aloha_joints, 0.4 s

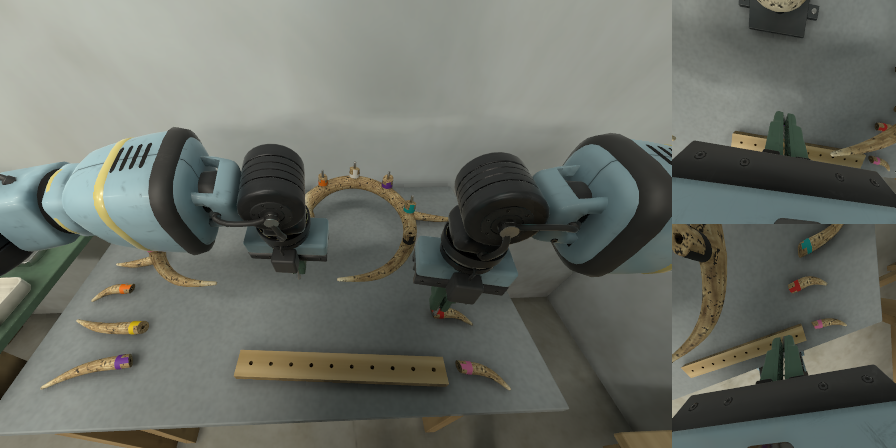R joints 120 43 -93 125 -89 89 -89, 406 -161 153, 0 -1 -100, -17 -99 1, 4. L joints 115 26 -89 112 -104 90 -98, 475 66 149, 20 -1 -98, -5 -100 0, 4. Torso joints 391. Base. Head 0 46. Camera 201 0 536, 70 0 -72, 0 -100 0
[2.015, 0.455, -1.546, 1.947, -1.810, 1.564, -1.706, 0.04, 2.097, 0.757, -1.615, 2.176, -1.562, 1.546, -1.557, 0.04, 0.391, 0.000, 0.000, 0.000, -0.002, 0.798]

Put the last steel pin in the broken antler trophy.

[2.077, 0.490, -1.494, 1.678, -1.739, 1.561, -2.032, 0.00, 2.176, 0.681, -1.543, 1.980, -1.456, 1.631, -1.575, 0.00, 0.391, 0.000, 0.000, 0.000, -0.002, 0.798]
